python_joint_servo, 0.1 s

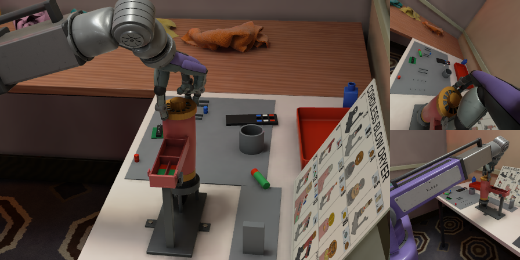R joints -4 109 141 32 -90 -58, 665 154 234, 0 0 -100, 38 93 -1, 62, tips 15 8 123, 24 85 123, 5 84 123, -9 30 73, -17 30 63. Torso joints 498. Base. Camera 1076 -865 795, -31 82 -49, 94 33 -4
arm.servo_j([-0.077, 1.899, 0.141, 0.565, -1.577, -1.011])
arm.gripper.move(0.062)
arm.move_thumb(0.015, 0.008, 0.123)
arm.move_index(0.024, 0.085, 0.123)
arm.move_middle(0.005, 0.084, 0.123)
arm.move_ring(-0.009, 0.030, 0.073)
arm.move_little(-0.017, 0.030, 0.063)
torso.move(0.498)
base.move(0.000, 0.000, 0.000)

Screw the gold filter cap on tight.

arm.servo_j([-0.076, 1.899, 0.141, 0.568, -1.575, -1.012])
arm.gripper.move(0.047)
arm.move_thumb(0.019, 0.052, 0.109)
arm.move_index(0.022, 0.059, 0.120)
arm.move_middle(0.005, 0.060, 0.116)
arm.move_ring(-0.009, 0.029, 0.069)
arm.move_little(-0.016, 0.030, 0.059)
